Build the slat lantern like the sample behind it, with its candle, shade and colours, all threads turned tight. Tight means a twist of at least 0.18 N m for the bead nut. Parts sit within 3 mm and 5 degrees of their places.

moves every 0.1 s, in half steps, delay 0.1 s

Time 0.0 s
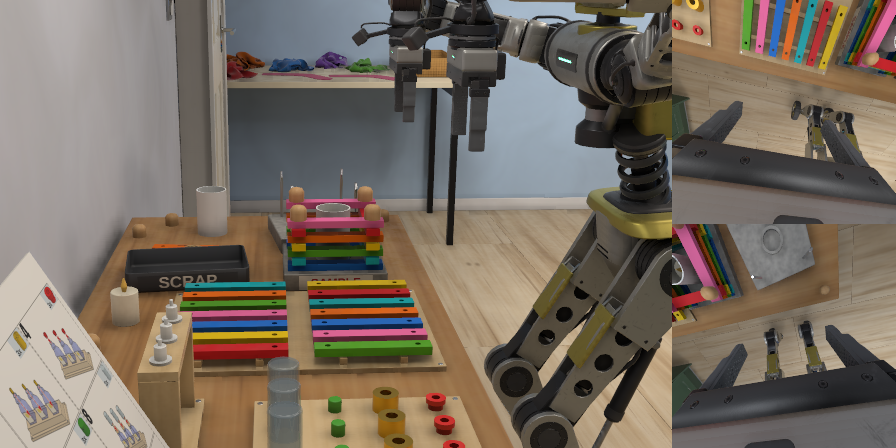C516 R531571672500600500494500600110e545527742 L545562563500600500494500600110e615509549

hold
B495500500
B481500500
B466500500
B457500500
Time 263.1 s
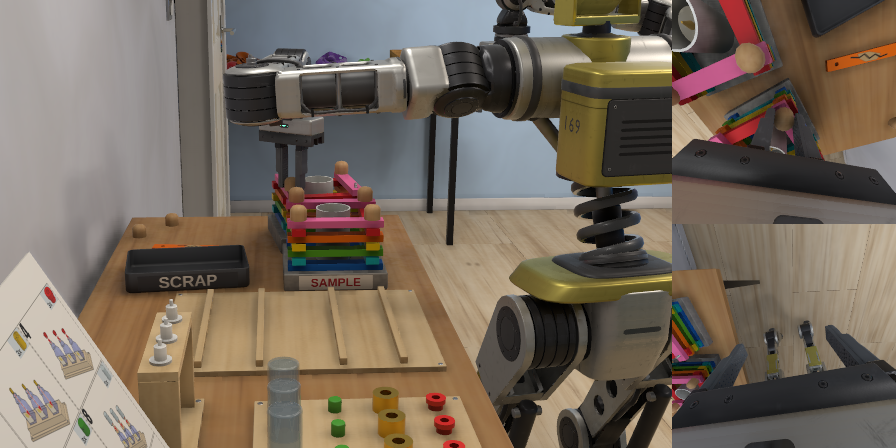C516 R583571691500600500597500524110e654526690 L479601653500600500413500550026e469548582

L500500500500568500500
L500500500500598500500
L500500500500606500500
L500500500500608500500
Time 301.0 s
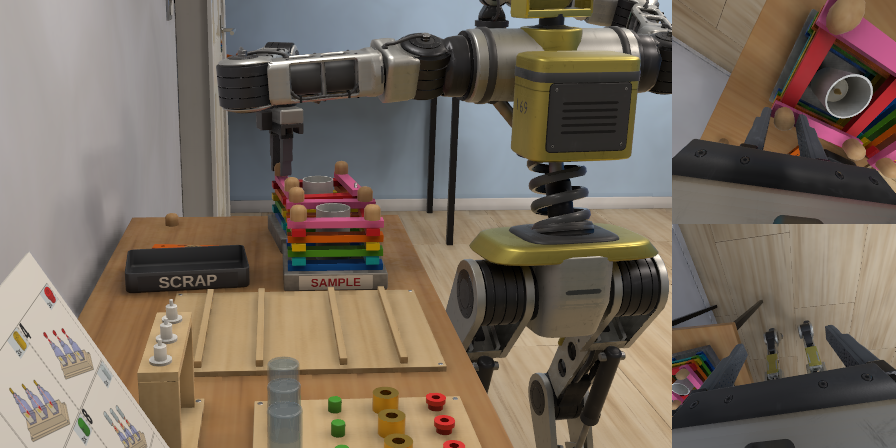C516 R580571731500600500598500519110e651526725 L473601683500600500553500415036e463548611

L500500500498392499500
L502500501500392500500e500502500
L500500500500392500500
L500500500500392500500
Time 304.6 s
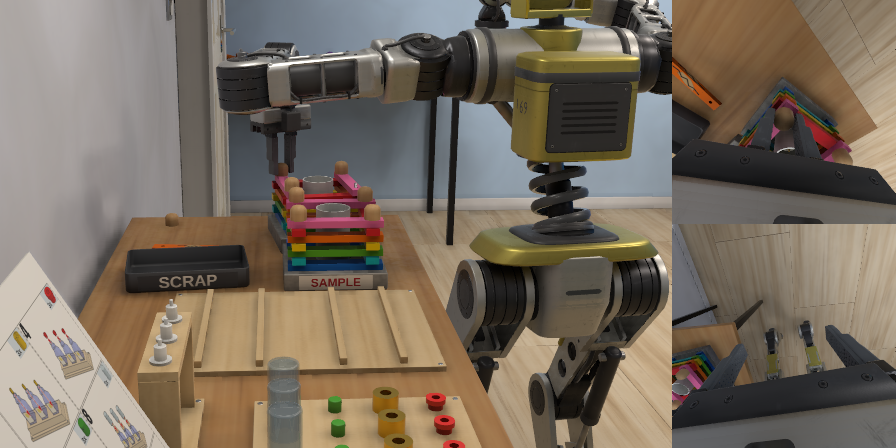C516 R580571731500600500598500519110e651526725 L473601683500600499585500553026e463549612

L500500500501608498500
L500500500500608500500
L500500500500608500500e501504498
L500500500500606500500
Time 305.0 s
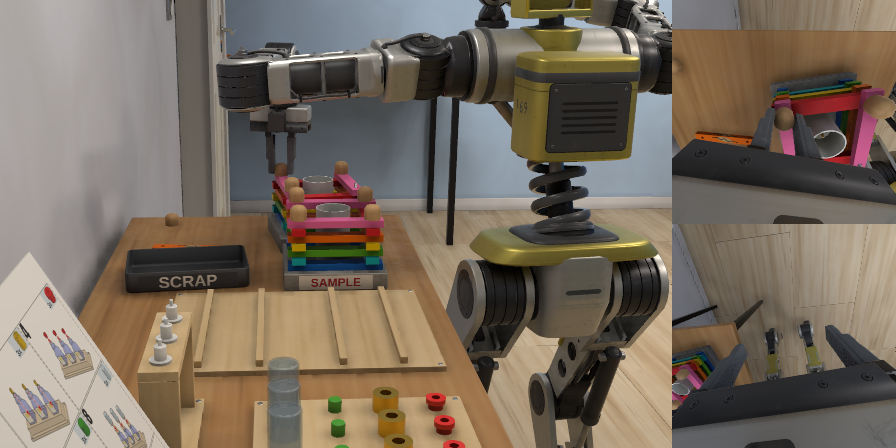C516 R580571731500600500598500519110e651526725 L473601683500600500594500465026e463549611

L500500500500606500500
L500500500501608498500
L500500500501608498500
L500500500500608500500e501504498
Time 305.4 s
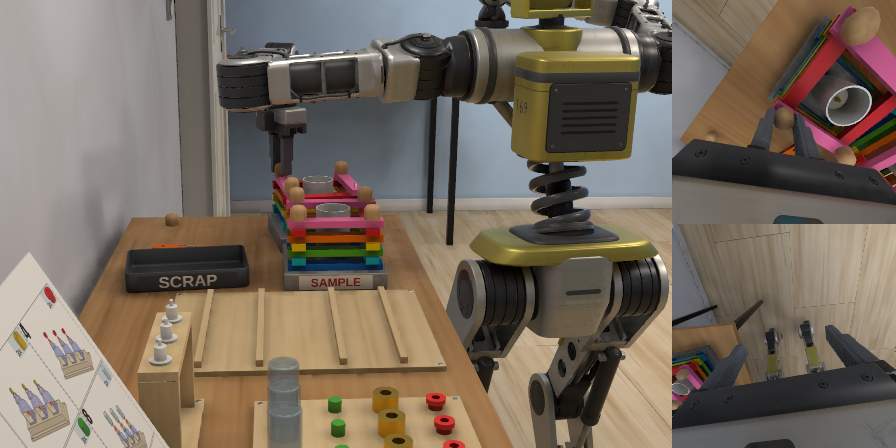C516 R580571731500600500598500519110e651526725 L473601683501600500549500413026e463548611

L500500500500608500500
L500500500500608500500
L500500500500608500500
L500500500500608500500
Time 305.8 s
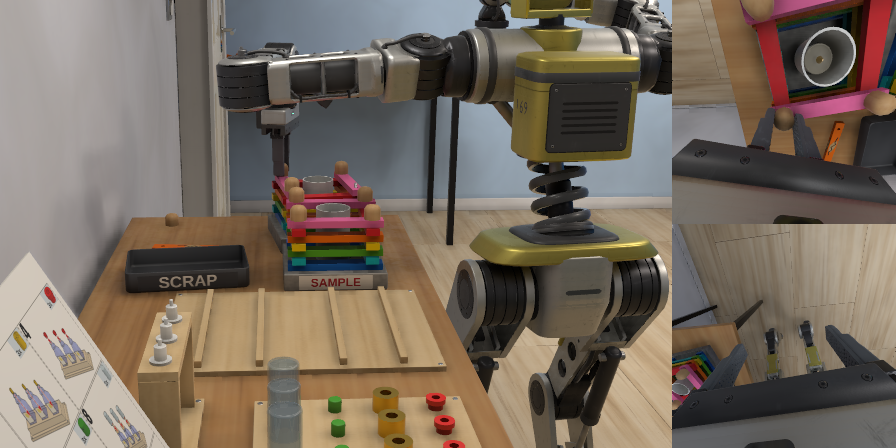C516 R580571731500600500598500519110e651526725 L473601683500600500461500408026e463548611

L500500500500608500500e501504498
L500500500500608500500
L500500500501608498500
L500500500501600498500
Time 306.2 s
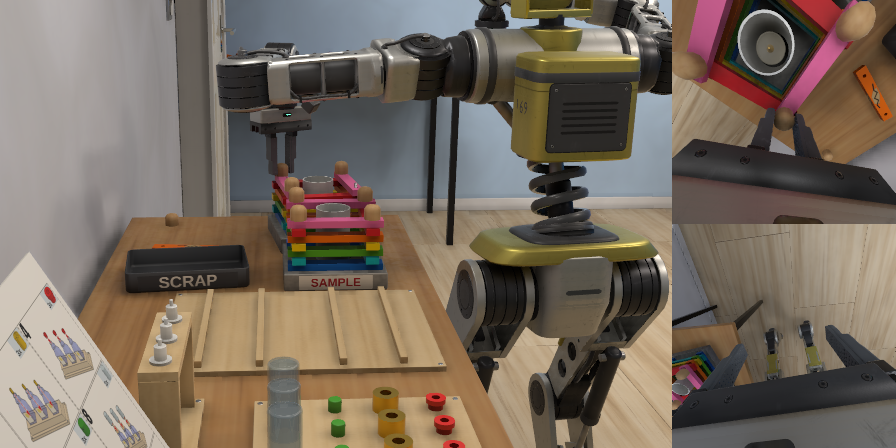C516 R580571731500600500598500519110e651526725 L473601683500600499406500465026e463548611

L500500500501562498500
L500500500501522498500
hold
hold
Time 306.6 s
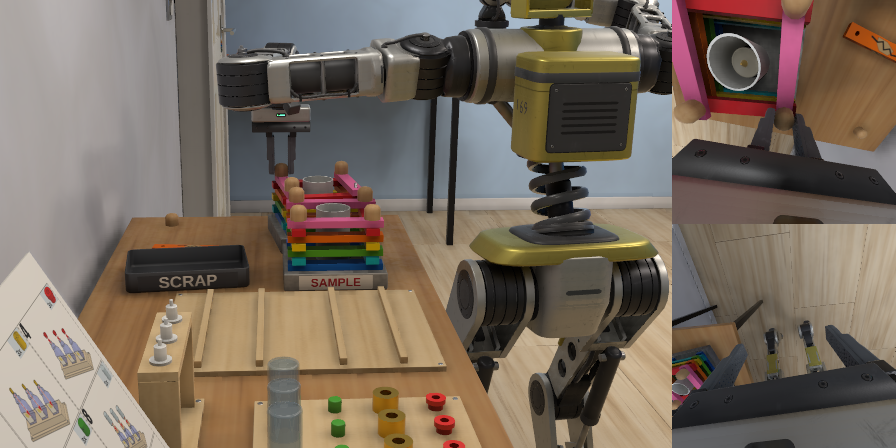C516 R580571731500600500598500519110e651526725 L473601683500600500400500492026e463548611

L500500500500500500510
hold
hold
hold
L500500500501492498500
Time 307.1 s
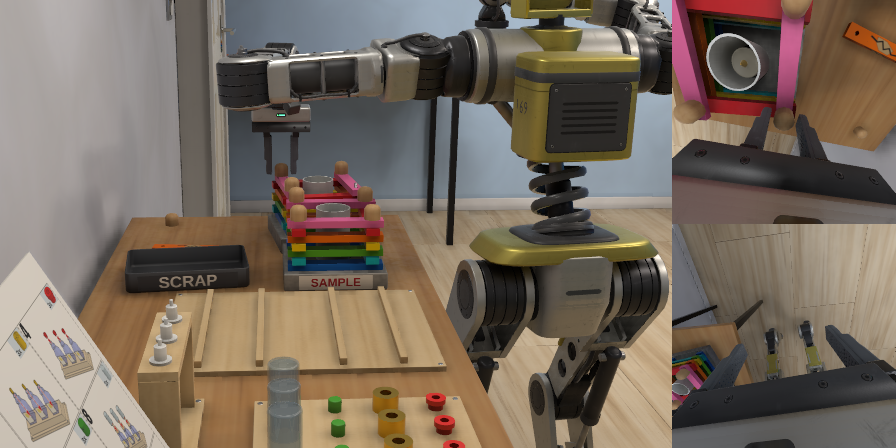C516 R580571731500600500598500519110e651526725 L473601683500600499400500493036e463548611

L500500500501454498500e503510499
L500500500500414500500
L499500502499396502500
L500500500500394500500
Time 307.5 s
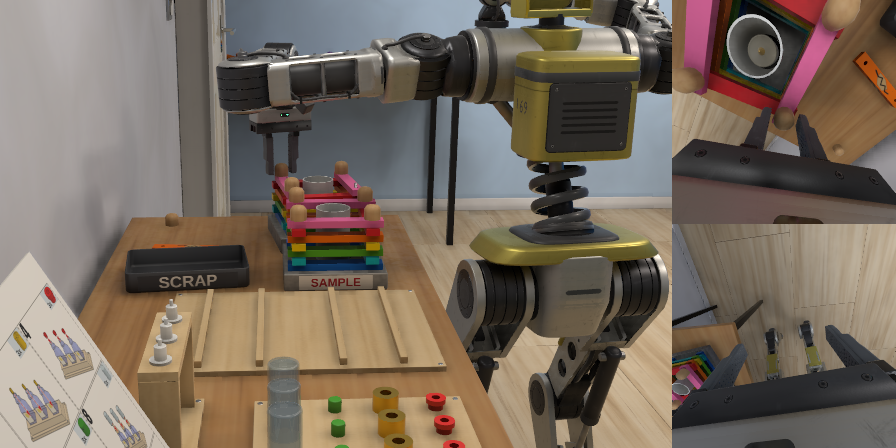C516 R580571731500600500598500519110e651526725 L473601683500600500418500443036e463548611

L500500500500394500500
L500500500500392500500
L500500500500392500500e501504503
L500500500500392500500
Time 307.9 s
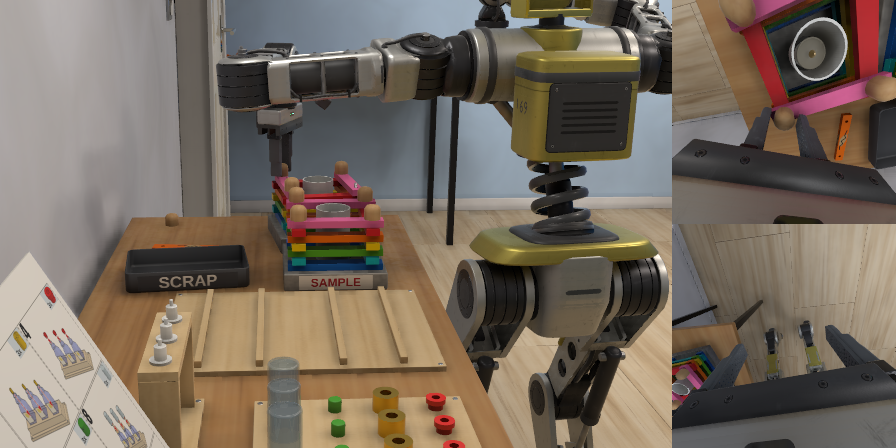C516 R580571731500600500598500519110e651526725 L473601683500600500485500401036e463548611

L500500500498392499500
L500500500498394499500
L500500500500394500500
L500500500500392500500e502506501
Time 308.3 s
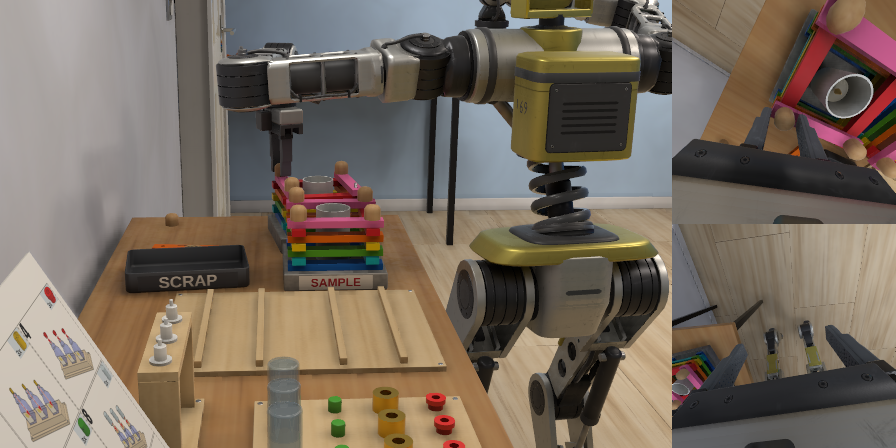C516 R580571731500600500598500519110e651526725 L473601683501600500552499415036e463548611

L500500500500392500500
L500500500500392500500
L501500498498392499500
L500500500498392499500
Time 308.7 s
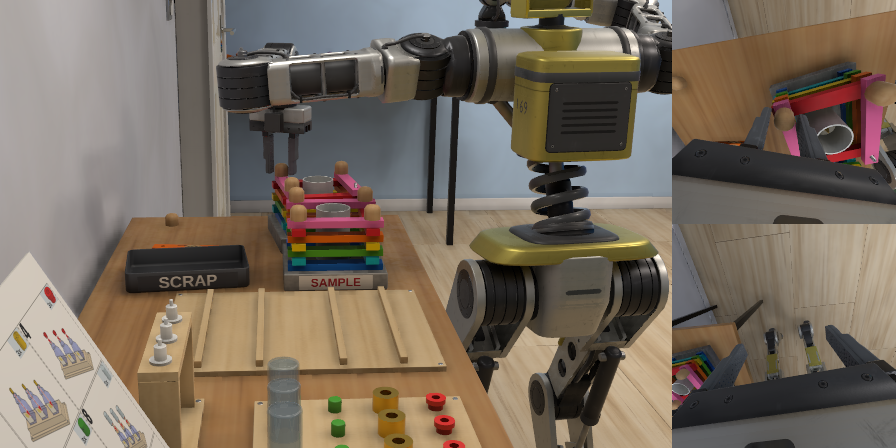C516 R580571731500600500598500519110e651526725 L473601683501600500599499489036e463548611

L499500502500392500500e501506503
L500500500500394500500
L500498500500394500500
L501500498500392500500
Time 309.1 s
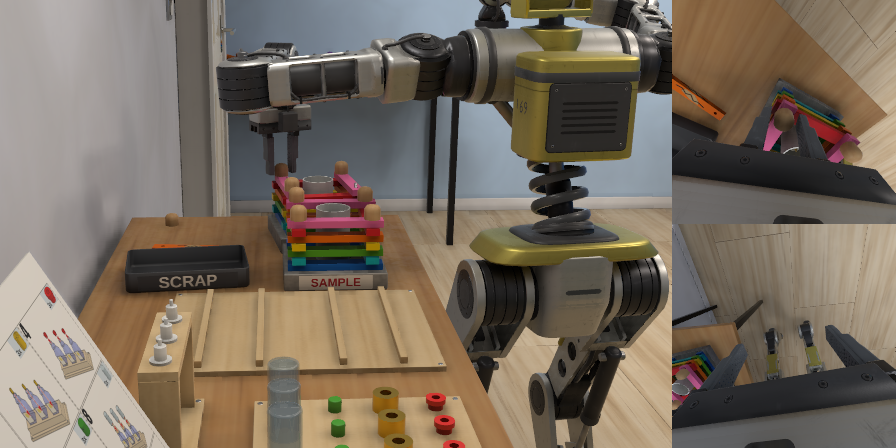C516 R580571731500600500598500519110e651526725 L473601683501600500577500564036e463549611

L500500500500392500500
L500500500500392500500e501504503
L500500500500392500500
L500500500500392500500
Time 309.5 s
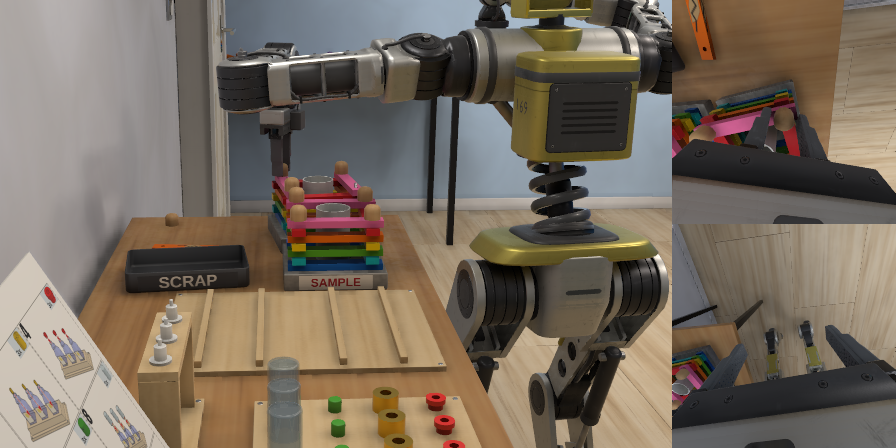C516 R580571731500600500598500519110e651526725 L473601683500600500516500599036e463549611

L500500500498392499500
L502500501500394500500
L500500500500394500500e502508501
L500500500500400500500
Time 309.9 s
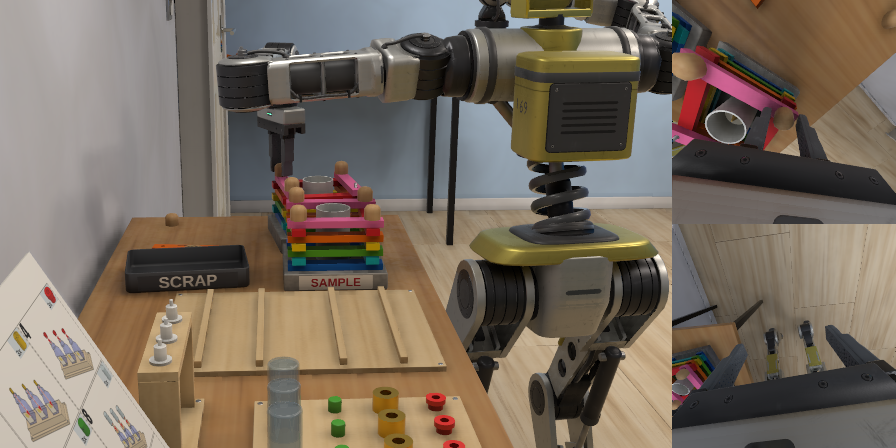C516 R580571731500600500598500519110e651526725 L473601683500600500440500580036e463548611

L500500500500436500500
L500500500
hold
L500500500500500500464
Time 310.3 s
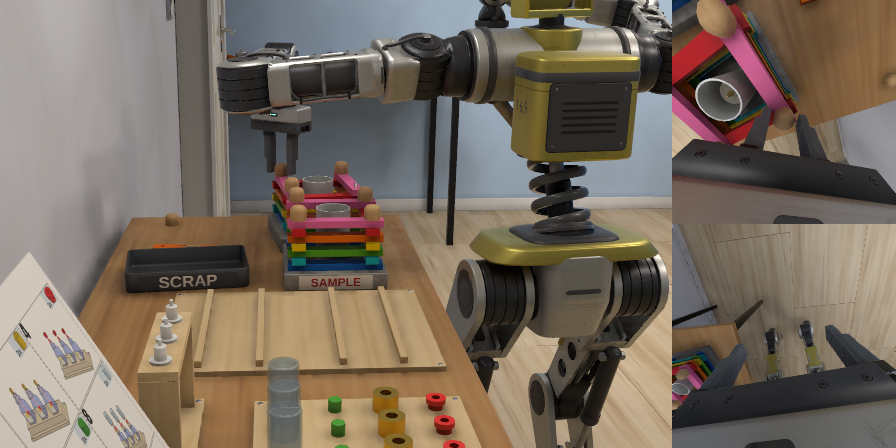C516 R580571731500600500598500519110e651526725 L473601683500600500414500551036e463549611

hold
hold
hold
L500500500500508500500
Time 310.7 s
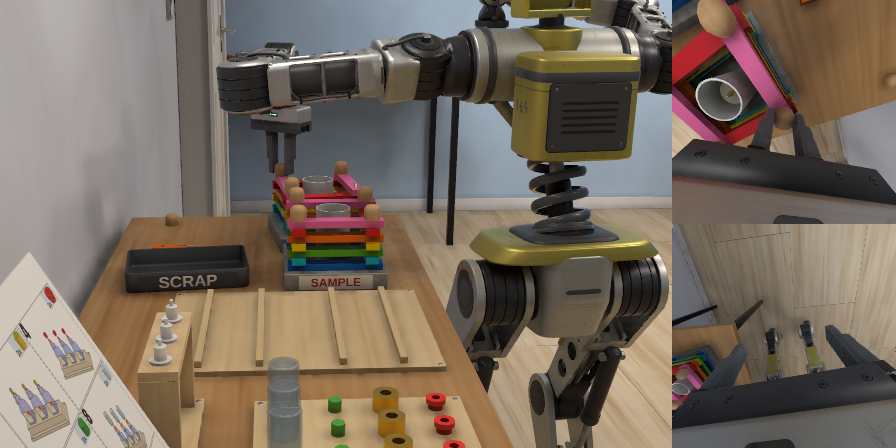C516 R580571731500600500598500519110e651526725 L473601683500600500414500551026e463549611

L500500500500546500500
L500500500500586500500
L500500500500604500500
L500500500500606500500
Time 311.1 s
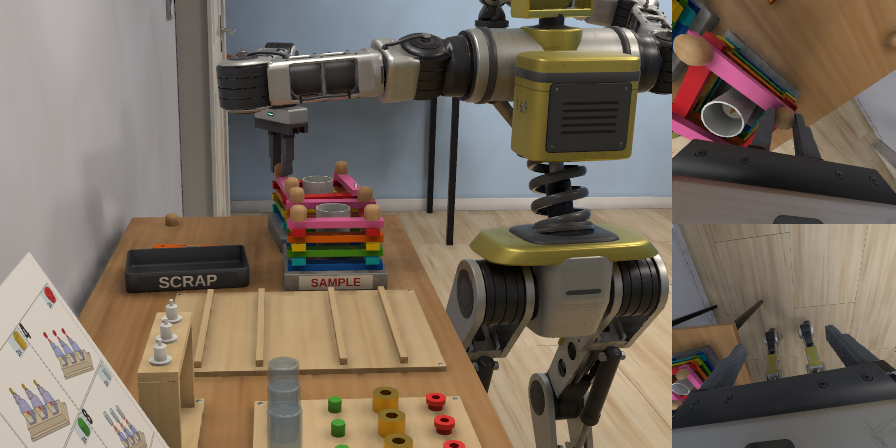C516 R580571731500600500598500519110e651526725 L473601683500600500452500588026e463548611

L500500500500606500500e501506503
L500500500500608500500
L500500500501608498500
L500500500501608498500
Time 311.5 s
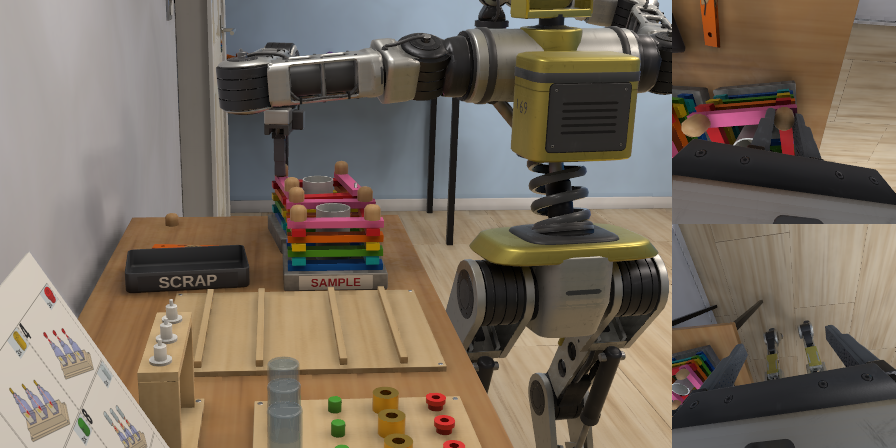C516 R580571731500600500598500519110e651526725 L473601683500600500530500595026e463549611

L499500502502608501500
L499500502502608501500
L499500502501608498500e501506498
L499500502501608498500
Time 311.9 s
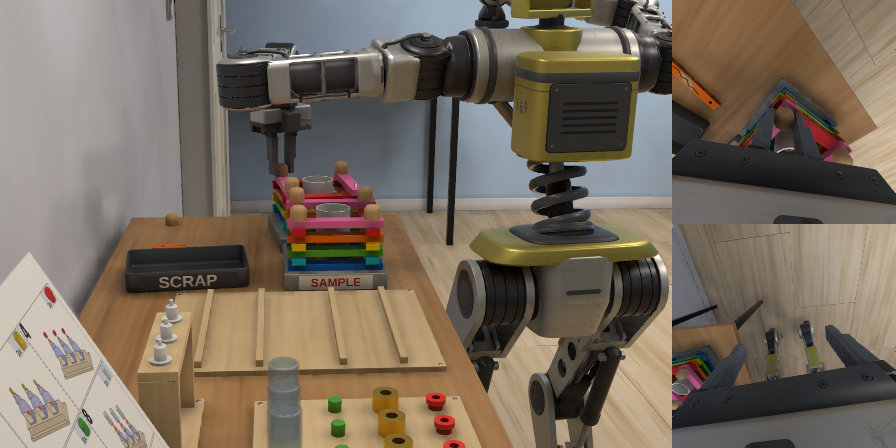C516 R580571731500600500598500519110e651526725 L473601683500600500585500553026e463548611

L499500502503608499500
L499500502503608499500
L499500502500606500500
L499500502500606500500
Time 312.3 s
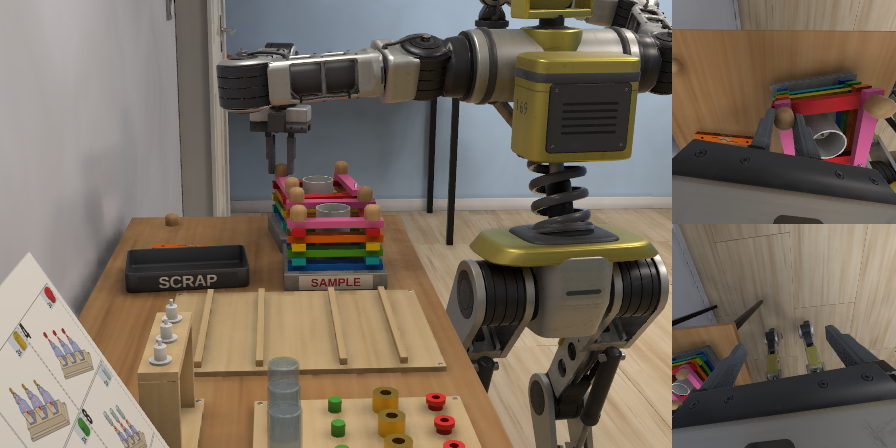C516 R580571731500600500598500519110e651526725 L473601683500600500594500465026e463548611

L499500502500608500500e501504498
L499500502501608498500
L500500500501608498500
L500500500500608500500
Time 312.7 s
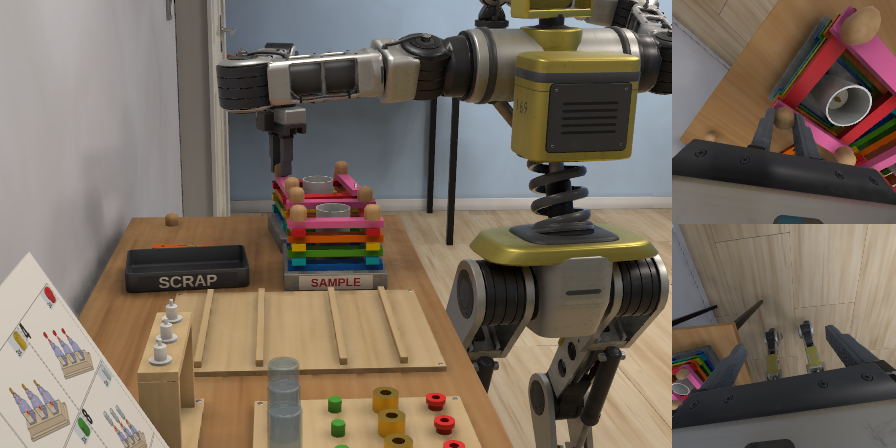C516 R580571731500600500598500519110e651526725 L473601683501600500540499408026e463548611

L500500500500608500500
L500500500500610500500e501504498
L500500500500610500500
L502500501500610500500
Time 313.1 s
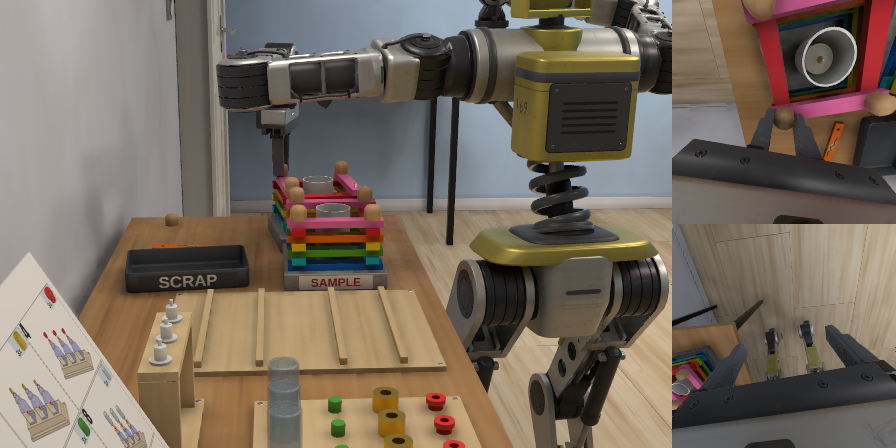C516 R580571731500600500598500519110e651526725 L473601683500600500462500408026e463548611

L500500500500610500500
L500500500501612498500e501506496
L500500500501612498500
L500500500502602501500
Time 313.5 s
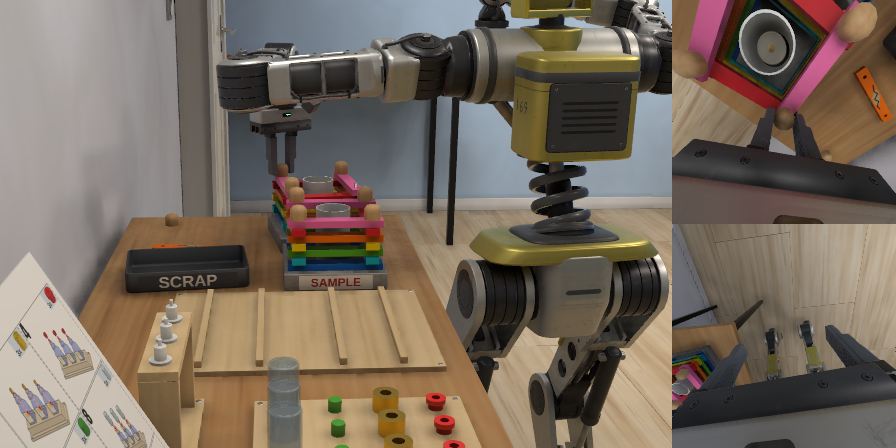C516 R580571731500600500598500519110e651526725 L473601683501600500411500455027e463548611

L500500500500564500500
L500500500500526500500
hold
hold
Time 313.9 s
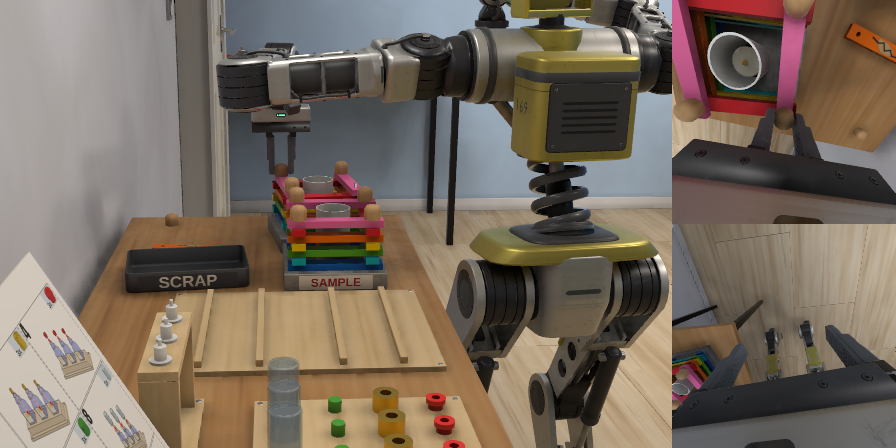C516 R580571731500600500598500519110e651526725 L473601683500600500400500491025e463548611

L500500500500502500510
hold
hold
hold
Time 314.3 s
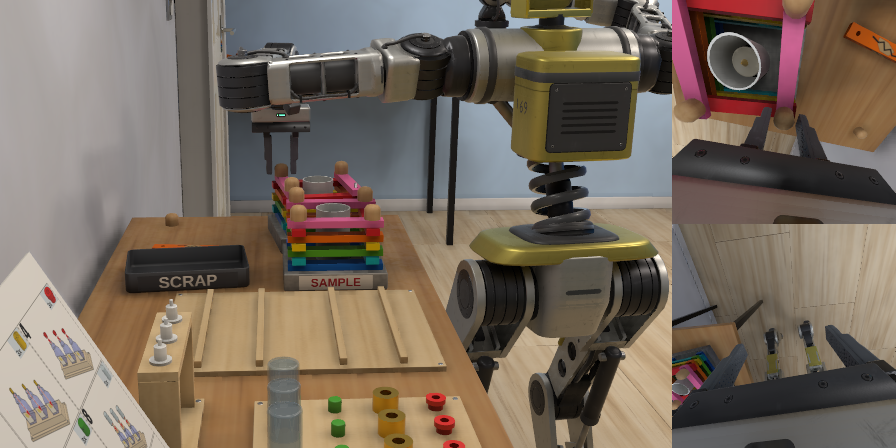C516 R580571731500600500598500519110e651526725 L473601683500600500400500492035e463548611

L500500500500496500500
L500500500500466500500
L500500500500432500500
L500500500500418500500
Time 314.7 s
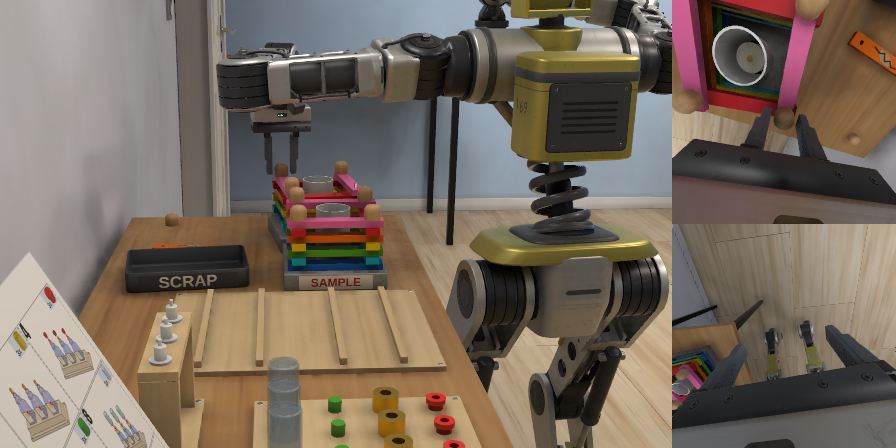C516 R580571731500600500598500519110e651526725 L473601683500600500406500467035e463548611

L500500500500416500500e502508501
L500500500500414500500
L500500500500420500500
L501502498498450499500
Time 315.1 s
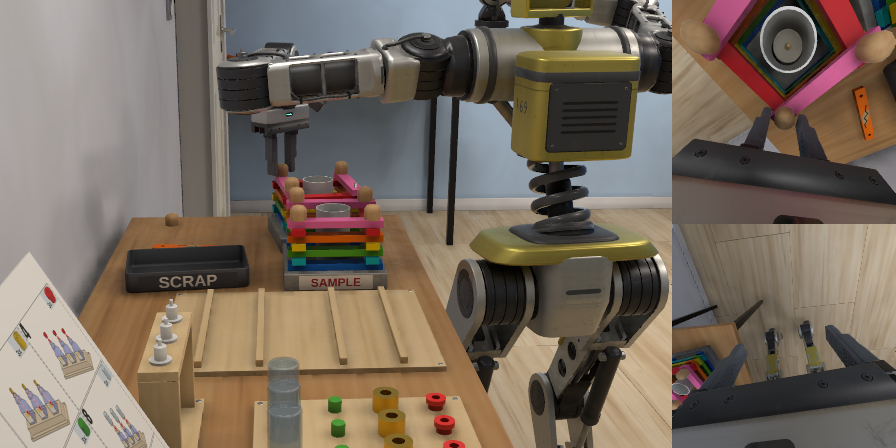C516 R580571731500600500598500519110e651526725 L473601683500600500437500422035e463549611

hold
L500500500500498500500
hold
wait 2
L500476500
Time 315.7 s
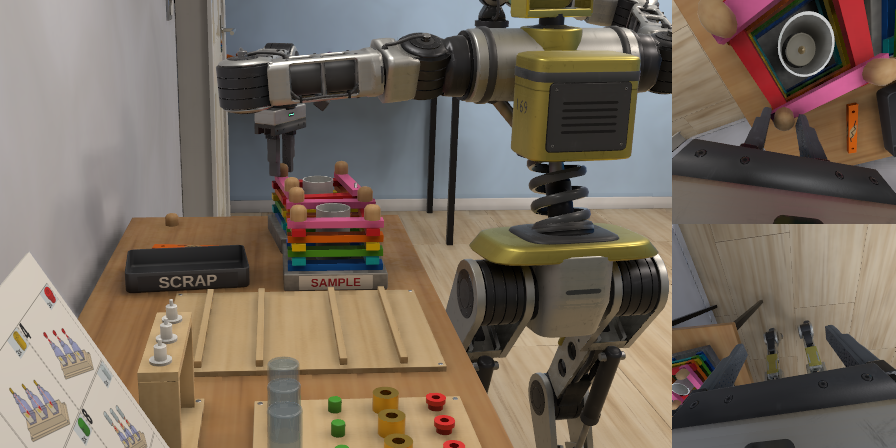C516 R580571731500600500598500519110e651526725 L473601683501600500449500414035e463549611

L497450501500498500500
L493444501500490500500
L484452502500480500500
L467468506500474500500
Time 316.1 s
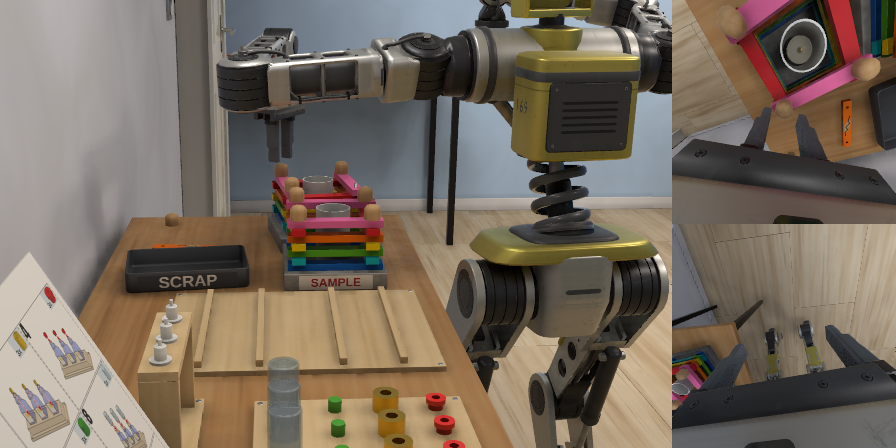C516 R580571731500600500598500519110e651526725 L472593683501600500452500412035e463548612

L451486509500470500500
L440504511500466500500
L435514513499464502507
L433522512499462502500
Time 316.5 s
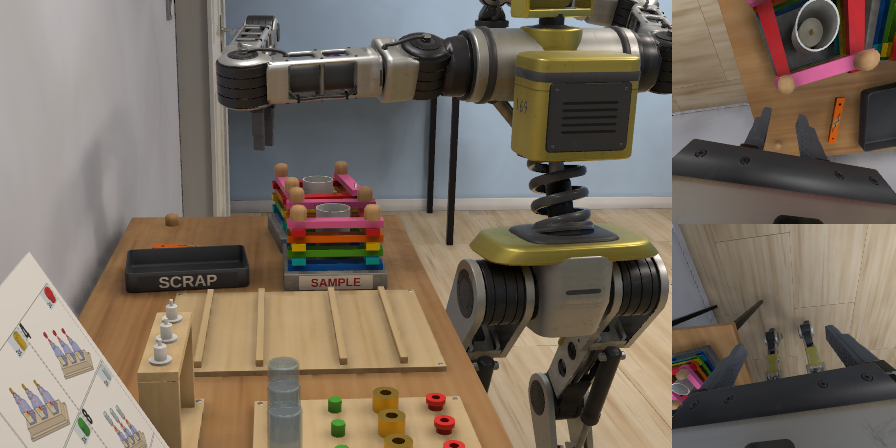C516 R580571731500600500598500519110e651526725 L461590685501600500477501403035e462547614

L435528511500462500500
L435530511500462500500
L437532512499462502500
L439532512499462502500
